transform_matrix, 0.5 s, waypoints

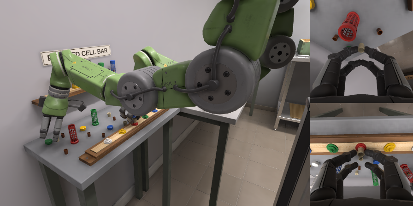R 486 1 852, 34 0 -94, -1 100 0, 17, tips 18 -18 145, 18 16 144, -18 16 145, -18 -16 145. L 622 264 855, 21 28 -94, -80 60 0, 9, tips 19 12 145, 18 -13 146, -18 -5 142, -18 5 142. Base. Camera 29 509 1191, 51 -77 -38, -83 -55 -1
right matrix: -0.940 -0.015 0.341 0.486 -0.014 1.000 0.003 0.001 -0.341 -0.002 -0.940 0.852; gripper: 0.017; thumb: 0.018 -0.018 0.145; index: 0.018 0.016 0.144; middle: -0.018 0.016 0.145; ring: -0.018 -0.016 0.145
left matrix: -0.566 -0.796 0.213 0.622 -0.747 0.605 0.277 0.264 -0.350 -0.002 -0.937 0.855; gripper: 0.009; thumb: 0.019 0.012 0.145; index: 0.018 -0.013 0.146; middle: -0.018 -0.005 0.142; ring: -0.018 0.005 0.142
base: 0.000 0.000 0.000

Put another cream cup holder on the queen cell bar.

right matrix: -0.939 -0.010 0.342 0.534 -0.010 1.000 0.002 -0.007 -0.342 -0.002 -0.940 0.879; gripper: 0.026; thumb: 0.018 -0.022 0.147; index: 0.018 0.021 0.146; middle: -0.018 0.021 0.147; ring: -0.018 -0.021 0.147
left matrix: -0.692 -0.676 0.255 0.596 -0.635 0.737 0.232 0.227 -0.345 -0.002 -0.939 0.919; gripper: 0.000; thumb: 0.019 -0.024 0.120; index: 0.018 0.037 0.105; middle: -0.018 0.035 0.107; ring: -0.018 -0.035 0.107
